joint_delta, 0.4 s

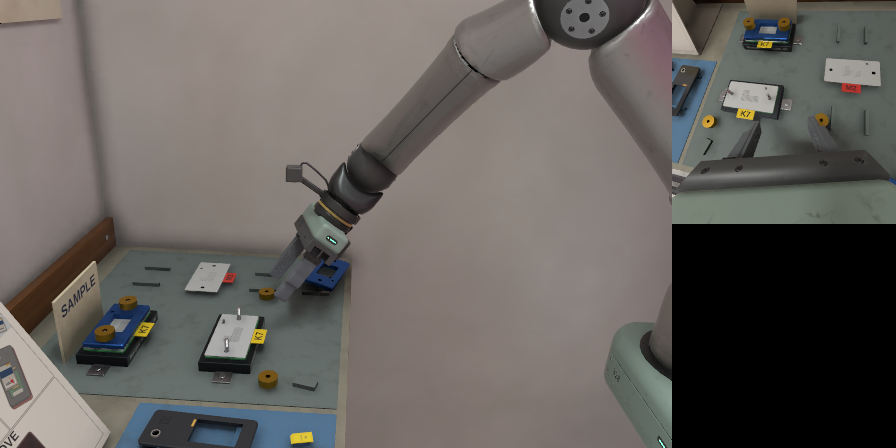R joints -12 39 -40 111 93 43 75, 623 -118 928, 58 20 -79, 24 -97 -6, 67. Torso joints 515. Base. Camera 523 627 1337, 2 -92 -38, -100 -4 4

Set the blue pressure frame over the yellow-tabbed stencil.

R418473474567653287659500 B500500500
